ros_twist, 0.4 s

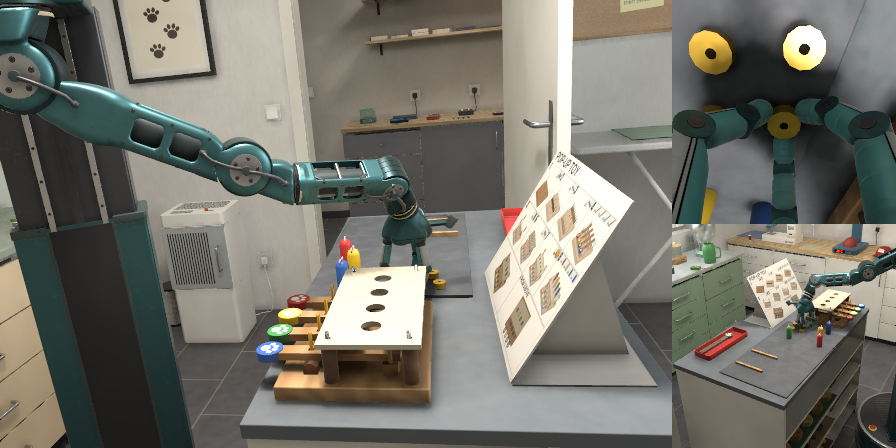R 52 601 24, 0 0 -100, 70 -72 0, 22, tips 0 -19 153, 17 10 153, -17 10 153. Base. Camera 1018 177 466, -92 27 -28, 30 95 -10

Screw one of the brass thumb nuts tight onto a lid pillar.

twist: {linear: {x: 0.000, y: 0.000, z: 0.000}, angular: {x: 0.00, y: 0.00, z: 0.00}}
gripper: {position: 0.005}
thumb: {thumb_x: 0.000, thumb_y: 0.015, thumb_z: -0.005}
index: {index_x: -0.019, index_y: -0.010, index_z: -0.009}
middle: {middle_x: 0.018, middle_y: -0.011, middle_z: -0.008}
cmd_vel: {linear: {x: 0.000, y: 0.000}, angular: {z: 0.000}}
